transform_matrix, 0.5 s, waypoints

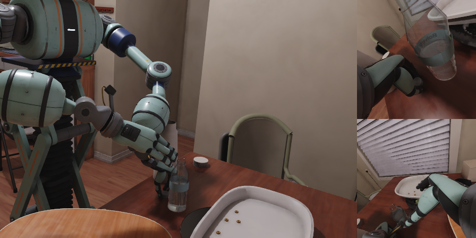R 599 -130 986, 0 74 -67, 100 1 0, 94, tips 15 -8 124, 21 100 126, 4 102 125, -12 102 122. L 532 49 750, 0 -1 -100, -41 -91 1, 25, tips 15 -27 124, 21 -67 125, 4 -68 125, -12 -62 122. Camera 1022 -782 1306, -47 84 -28, 86 51 9
right matrix: -0.008 1.000 -0.002 0.599 0.671 0.007 0.741 -0.130 0.741 0.005 -0.671 0.986; gripper: 0.094; thumb: 0.015 -0.008 0.124; index: 0.021 0.100 0.126; middle: 0.004 0.102 0.125; ring: -0.012 0.102 0.122
left matrix: 0.912 -0.410 0.004 0.532 -0.410 -0.912 -0.013 0.049 0.009 0.011 -1.000 0.750; gripper: 0.025; thumb: 0.015 -0.027 0.124; index: 0.021 -0.067 0.125; middle: 0.004 -0.068 0.125; ring: -0.012 -0.062 0.122

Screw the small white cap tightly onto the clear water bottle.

right index: 0.021 0.102 0.126; ring: -0.013 0.102 0.122
left matrix: 0.938 -0.345 0.003 0.533 -0.345 -0.938 -0.006 0.048 0.005 0.005 -1.000 0.826; gripper: 0.010; thumb: 0.016 -0.036 0.122; index: 0.021 -0.061 0.124; middle: 0.004 -0.064 0.124
